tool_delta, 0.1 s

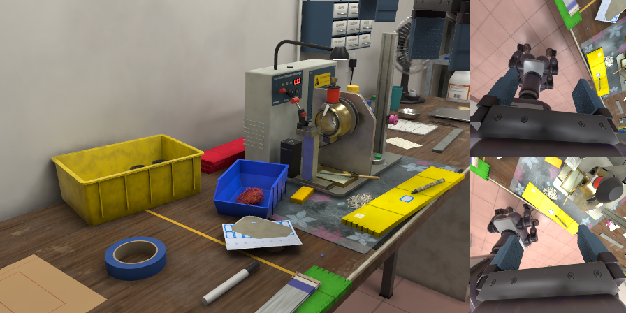R 292 34 965, -2 100 0, -6 0 100, 94. L 254 65 548, -2 100 0, -6 0 100, 94. Camera 468, 0 34 94, 100 0 0

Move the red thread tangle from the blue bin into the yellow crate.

R505500498500498500500 L505499500500498500500
